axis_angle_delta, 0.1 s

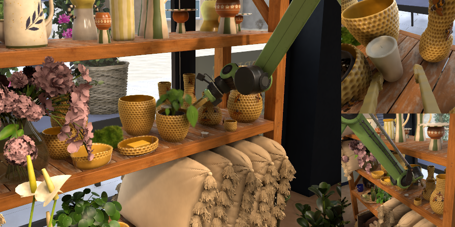R 873 68 47, 57 52 -63, 68 -73 0, 65. Camera -232 1081 450, 73 -64 -25, -66 -75 -1

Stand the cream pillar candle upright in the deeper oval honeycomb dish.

position: 0.7 0.2 -0.5; rotation: -0.46 0.75 -0.48 0.7
